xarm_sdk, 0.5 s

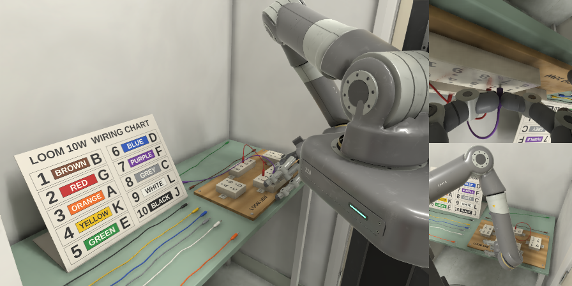R -7 -457 58, 65 -35 -67, 46 89 -2, 1, tips 0 -14 158, 30 95 176, 0 10 161, -30 95 176. Base. Camera 464 377 562, -27 -88 -38, -96 29 1
arm.set_servo_cartesian([-7.0, -456.6, 57.5, -178.4, 47.9, 154.0])
arm.set_gripper_position(6)
arm.move_thumb(0.0, -14.0, 158.2)
arm.move_index(30.3, 95.3, 176.1)
arm.move_middle(0.0, 10.3, 160.9)
arm.move_ring(-30.3, 95.3, 176.2)
base.move(0.0, 0.0, 0.0)

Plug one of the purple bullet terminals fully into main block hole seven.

arm.set_servo_cartesian([-6.0, -457.1, 50.3, -178.3, 48.0, 154.1])
arm.set_gripper_position(0)
arm.move_thumb(0.0, 10.0, 140.2)
arm.move_index(30.3, 94.7, 176.6)
arm.move_middle(0.0, -25.7, 129.9)
arm.move_ring(-30.3, 95.1, 176.3)
